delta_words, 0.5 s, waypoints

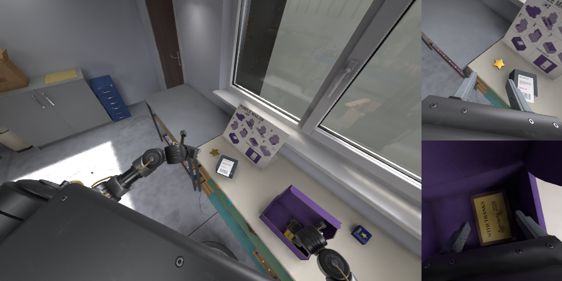R 422 819 123, 27 93 23, 65 0 -76, 92. L -93 607 484, 26 68 68, 93 0 -36, 60. Base. Camera 864, 0 74 67, 100 0 0

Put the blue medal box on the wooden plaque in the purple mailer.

R right 3 up 75 near 28 tipnear 1 tipright 1 close 3 L right 0 B500500500
